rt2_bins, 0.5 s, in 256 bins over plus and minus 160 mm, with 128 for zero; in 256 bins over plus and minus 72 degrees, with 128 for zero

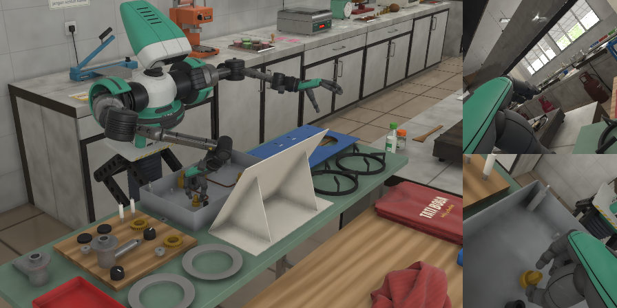R 478 -204 42, -1 0 -100, -98 -17 1, 15, tips 15 26 124, 15 68 126, 6 43 74, -10 40 66, -21 39 59. L 556 495 222, 64 30 -71, -64 -30 -71, 96, tips 15 12 123, 21 -106 124, 4 -106 125, -13 -107 122, -28 -104 102. Base. Camera 1584 -1305 872, -60 70 -40, 76 65 0

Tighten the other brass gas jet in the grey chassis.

0 128 128 129 128 128 128 245 129 134 128 129 120 128 128 128 128 128 128 128 128 128 128 128 128 128 128 128 128 0 128 128 128 128 128 128 128 128 128 128 128 128 128 128 128 128 128 128
